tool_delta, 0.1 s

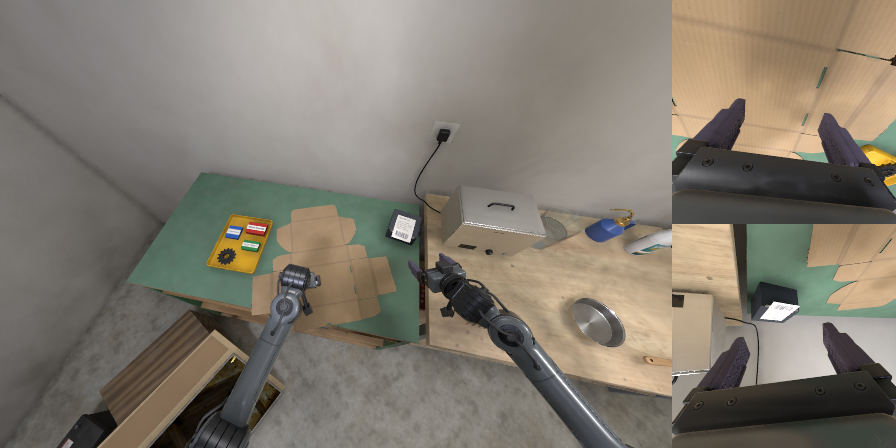R 291 676 268, -12 65 75, -98 6 -21, 94. L -116 807 233, -3 98 20, -99 0 -15, 94. Base. Camera 875, 0 86 52, 100 0 0

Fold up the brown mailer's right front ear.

R520497511507507503500 L500500500 B500500500
